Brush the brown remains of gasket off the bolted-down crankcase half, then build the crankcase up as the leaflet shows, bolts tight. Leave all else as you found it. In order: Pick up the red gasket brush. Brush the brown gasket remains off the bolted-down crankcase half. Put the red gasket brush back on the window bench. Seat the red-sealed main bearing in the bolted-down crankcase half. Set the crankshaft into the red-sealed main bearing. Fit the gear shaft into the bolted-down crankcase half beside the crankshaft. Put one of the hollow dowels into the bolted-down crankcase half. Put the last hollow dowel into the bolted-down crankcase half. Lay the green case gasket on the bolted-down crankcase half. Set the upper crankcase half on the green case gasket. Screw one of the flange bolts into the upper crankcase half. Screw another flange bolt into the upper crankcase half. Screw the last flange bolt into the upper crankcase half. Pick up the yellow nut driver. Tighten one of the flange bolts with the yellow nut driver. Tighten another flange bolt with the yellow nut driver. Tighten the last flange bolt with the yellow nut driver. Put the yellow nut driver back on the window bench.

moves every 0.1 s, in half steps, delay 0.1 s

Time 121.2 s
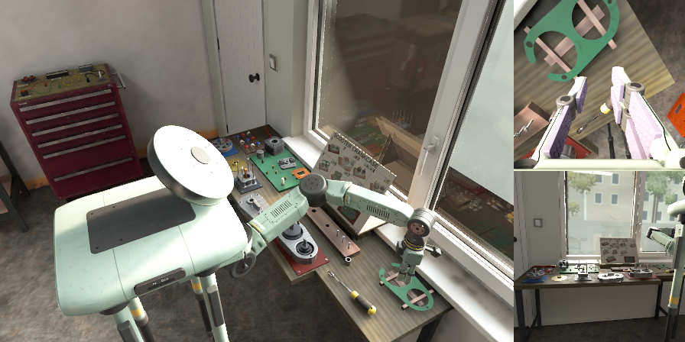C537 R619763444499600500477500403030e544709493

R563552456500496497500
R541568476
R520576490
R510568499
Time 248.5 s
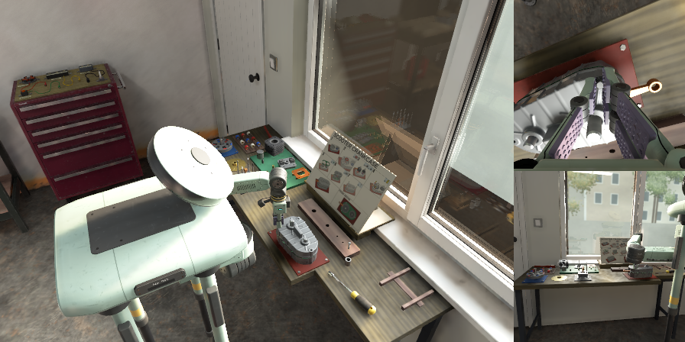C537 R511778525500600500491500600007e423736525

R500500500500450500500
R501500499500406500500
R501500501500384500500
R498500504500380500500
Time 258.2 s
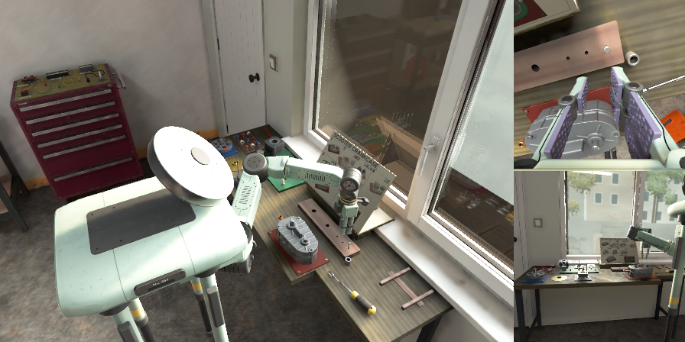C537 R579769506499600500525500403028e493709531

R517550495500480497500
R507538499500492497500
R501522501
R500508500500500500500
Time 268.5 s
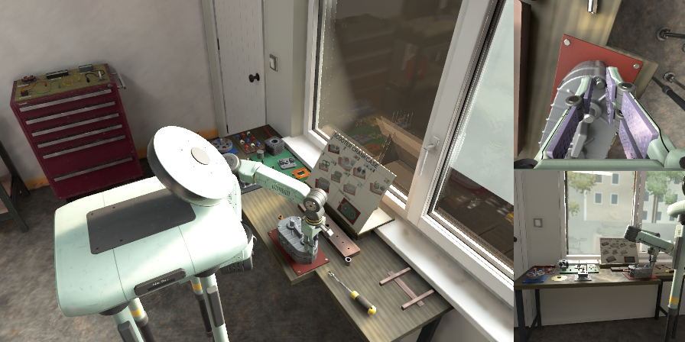C537 R543777491500600500437500422016e463709534

R497500500500382500500e497500500
R499500501500384500500e499496499
R497500500500382500500e499500499
R499500499500380500500e499504501
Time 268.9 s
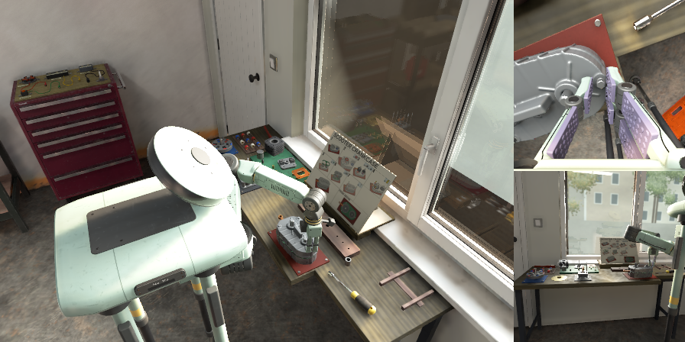C537 R542778492500600500520500402016e463709534

R499500499500380500500e501504501
R500500500500382500500e500490497
R499500499500382500492e500500500
R500500497500382500500e501498499
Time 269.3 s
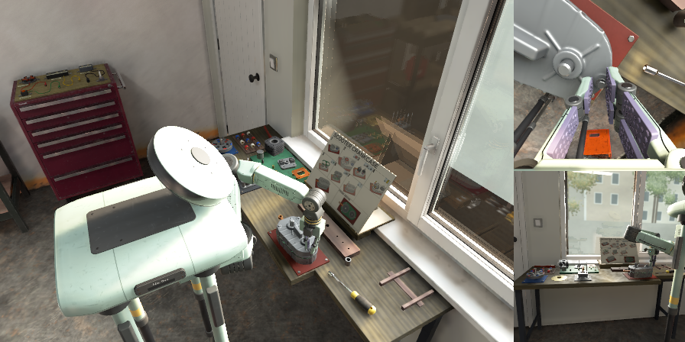C537 R542778492500600500590500456016e462708533

R501502499500398500500e506512503
R500500500500478500500
R499500501500570500497e504544513
R499500501500612500500
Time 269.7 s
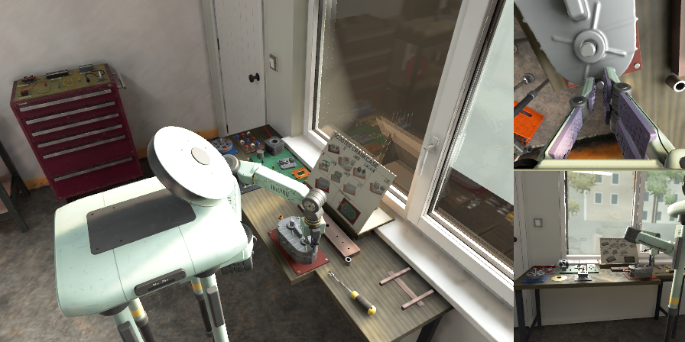C537 R542778491500600500599500513009e463711534

R500500503500620500500e504528507
R500500503500618500500
R500500503500620500500
R500500503500620500500
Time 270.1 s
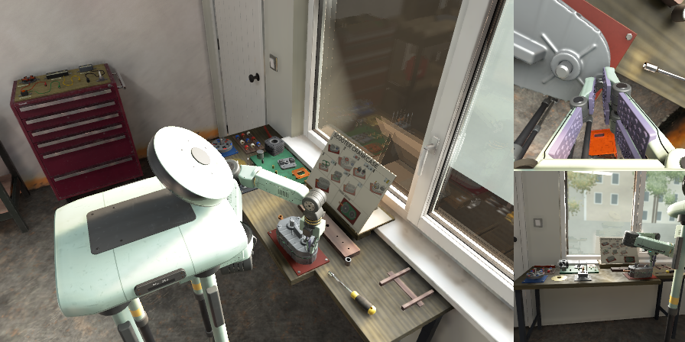C537 R542778491500600500574500433008e464719536

R500500503500618500500
R501500501500620500500
R501500501501618499500
R501500501500618500500
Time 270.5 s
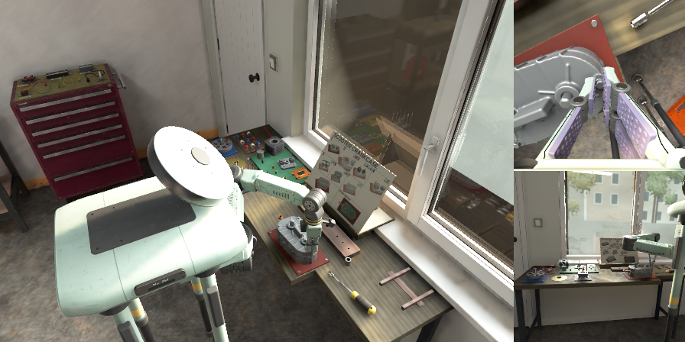C537 R542778491500600500493500400008e466726538

R501500501500618500500e503518503
R501500501500618500500e499486499
R500500500500620500500e499486499
R500500500500620500500
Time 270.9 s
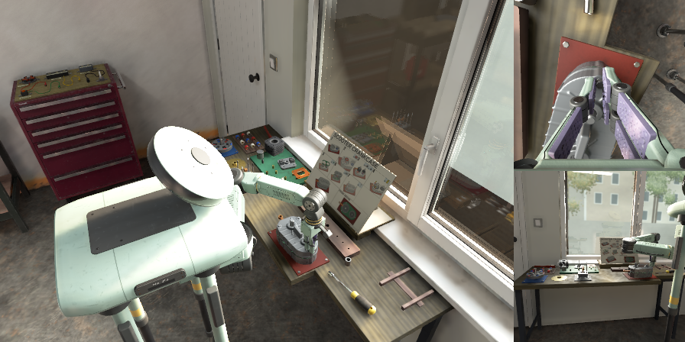C537 R543778491500600500418500443008e466729538

R500500500500618500500e500498500
R500500500500618500500e499488499
R500500500500620500500
R500500500500618500500e501508501
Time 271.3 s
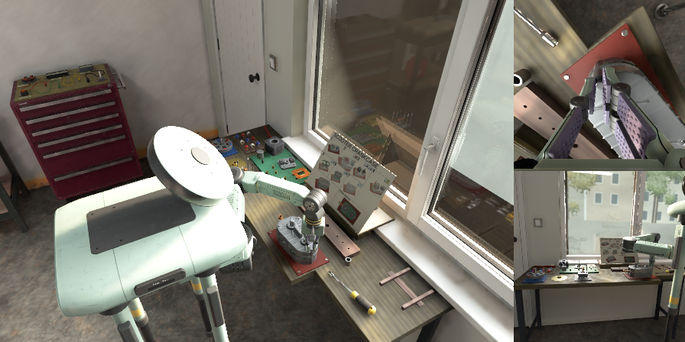C537 R543778491500600500405500530008e467729538

R499502499500618500500e497492500
R499502499500616500500
R497502500500618500500
R497502500500618500500
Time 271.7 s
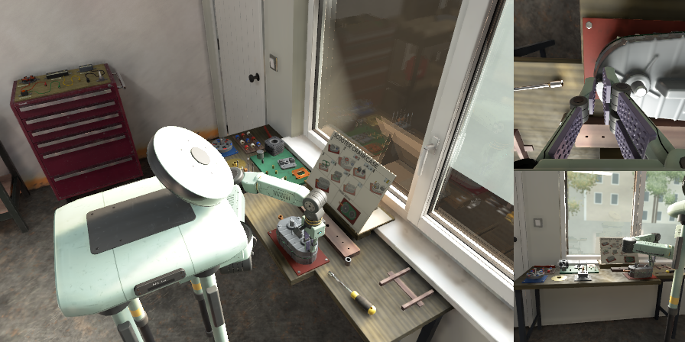C537 R543778491500600500463500593008e467730538

R497502500500610500500
R499502501500570500500
R499500501500524500500
hold
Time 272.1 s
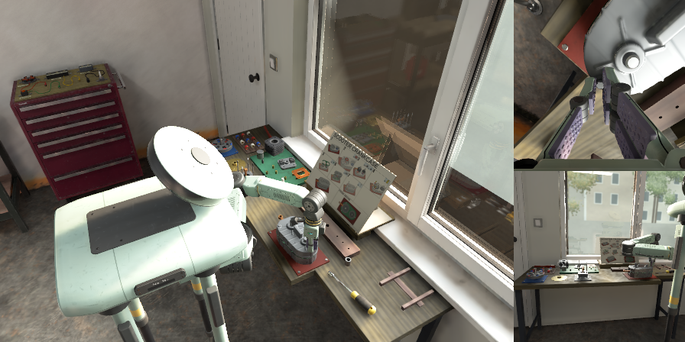C537 R542778491500600500536500593008e468736539

hold
R500500500500450500508
R500498500500402500500
R500498500500384500500
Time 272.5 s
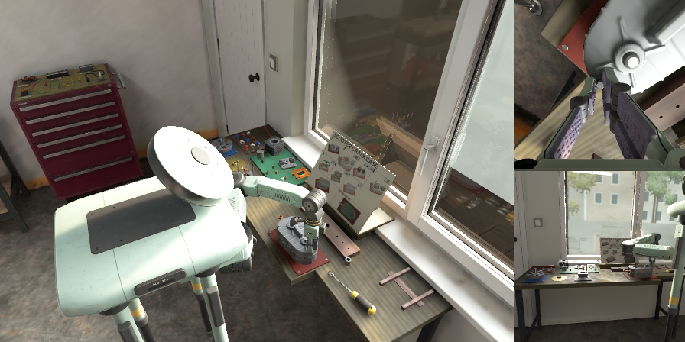C537 R542778491500600500524500597009e468735539

R501500499500384500500
R503500500500384500500
R501500501500384500500
R501500501500384500500
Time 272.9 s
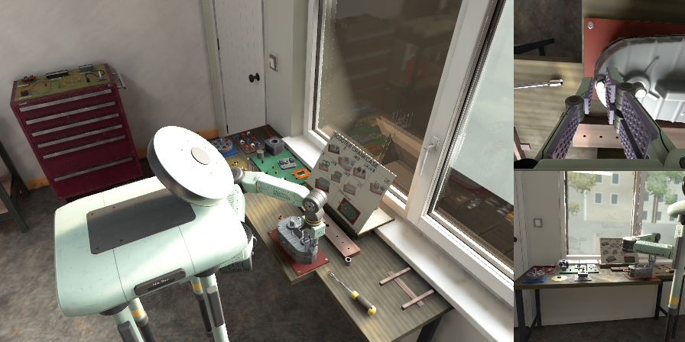C537 R543778491500600500441500581016e467728538

R501500501500386500500e493460493
R501500501499384499500
R499500501499384499500
R499500501500386500500
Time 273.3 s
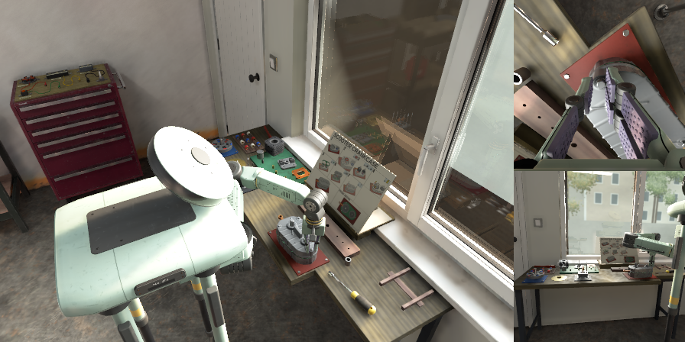C537 R543778491500600500400500506016e465719537

R500500500500386500500
R500500500500386500500
R499498501500384500500e495466488
R499498501500384500500e496490496
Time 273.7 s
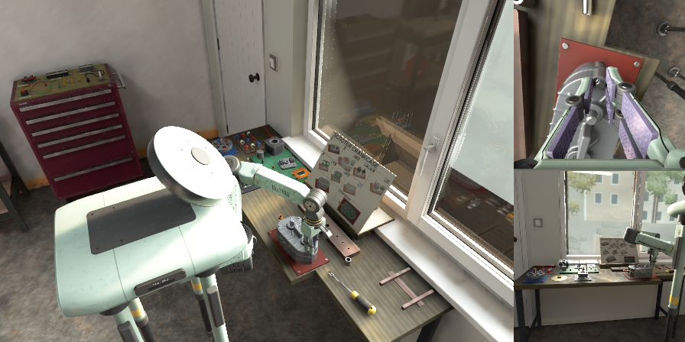C537 R543778491500600500431500428016e464711534

R499500501500384500500e494490497
R499500501500386500500e499504501
R499500499500384500500e501498499
R499502499500384500500e499504501
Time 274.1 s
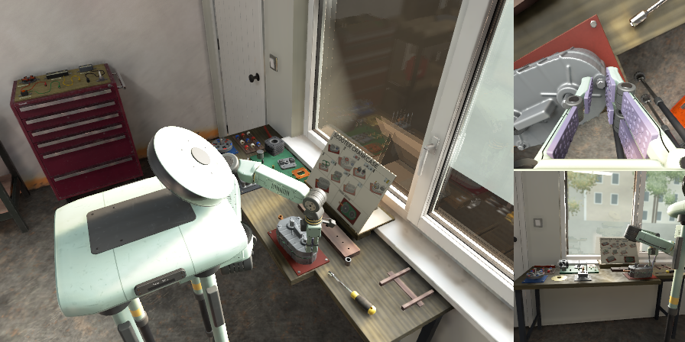C537 R542778492500600500510500401016e463709534

R499500499500386500500e501500499
R499500499500384500500e500508503
R499500499500384500492e500500500
R500500500500382500500e499496499
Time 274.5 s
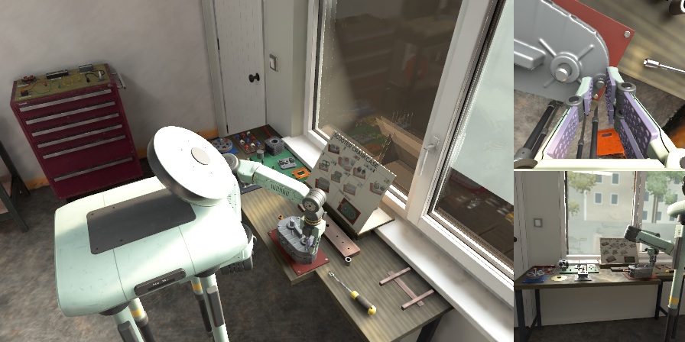C537 R542778491500600500583500444016e463709534

R500500500500398500500e501506501
R500502500500484500500
R499500501500570500500
R500500503500608500500e504544513
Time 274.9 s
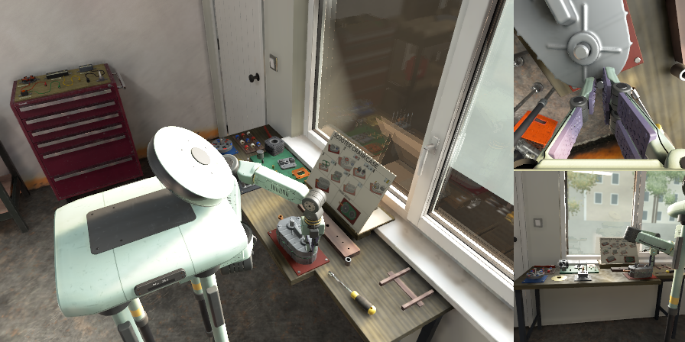C537 R542778491500600500600500497008e463711534

R500500503500618500500e502530509
R501500501500618500500
R501500501501616499500
R501500501501620499500
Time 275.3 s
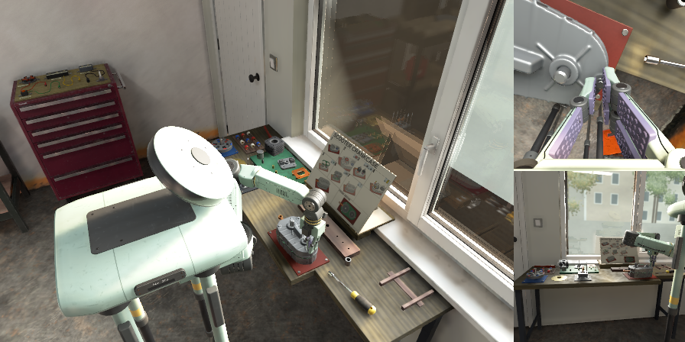C537 R542778491500600500564500423008e464718536

R501500501500616500500
R501502501500618500500
R501502501500618500500
R500502500500620500500
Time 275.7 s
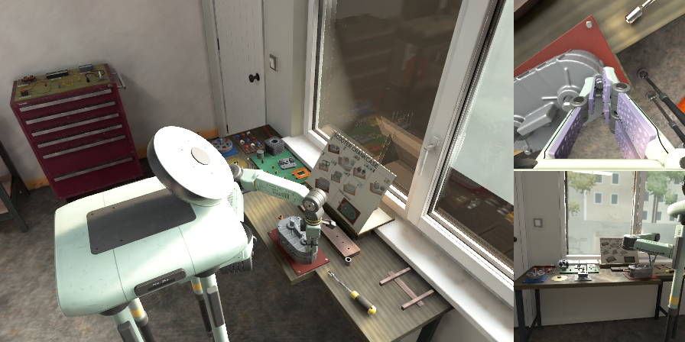C537 R542778491500600500480500402008e465725538

R500502500500616500500
R501502499500616500500e507518502
R501502499500618500500e499484499
R500502500500616500500
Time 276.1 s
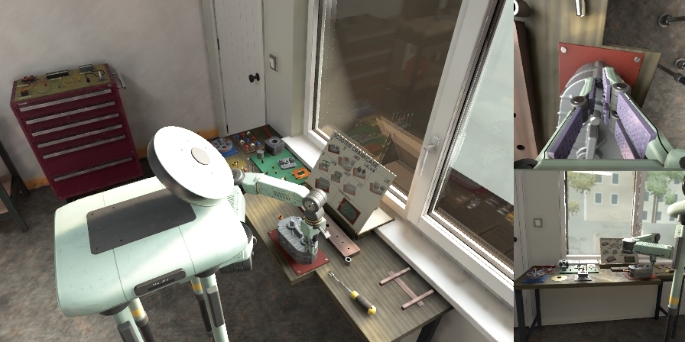C537 R543778491500600500411500455008e467731538

R500502500500618500500
R500502500500616500500e501496499
R499502499500616500500e496482498
R499502499500618500500
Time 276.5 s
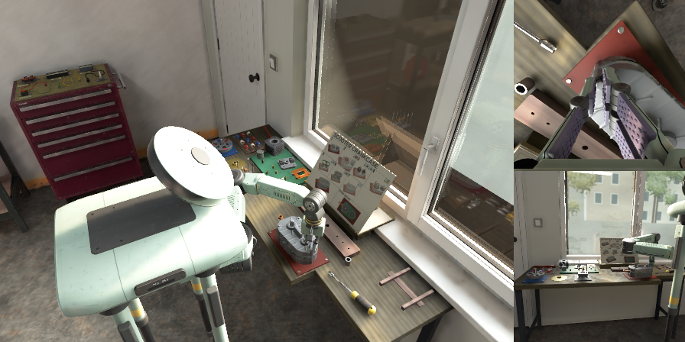C537 R543778491500600500409500540008e467730538

R499502499500620500500e499490499
R499502499500620500500
R499502499500618500500e501510501
R499502501500616500500
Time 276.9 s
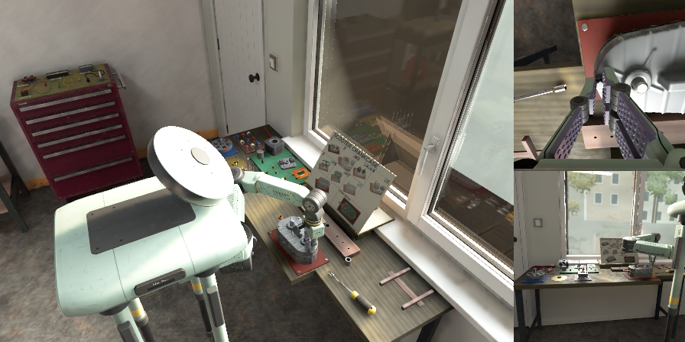C537 R543778491500600500475500597008e467729538

R499502501500608500500
R500502500500570500500
hold
hold
